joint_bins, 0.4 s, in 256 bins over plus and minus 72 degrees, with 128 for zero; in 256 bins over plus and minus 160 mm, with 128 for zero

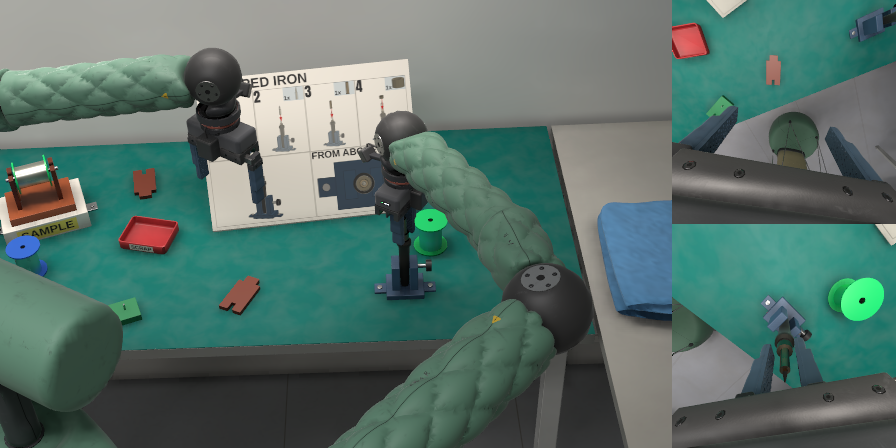R joints 97 16 -101 77 -82 82 147, 888 61 944, 0 0 -100, 100 6 0, 27. L joints 104 56 -89 115 -78 98 -120, 681 266 1110, 0 0 -100, 0 -100 0, 110. Torso joints 614. Base. Camera -296 -757 2228, 58 48 -66, 59 -80 -6

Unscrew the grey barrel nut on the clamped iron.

128 128 128 128 128 128 129 0 128 128 128 128 128 128 128 255 128 128 128 128
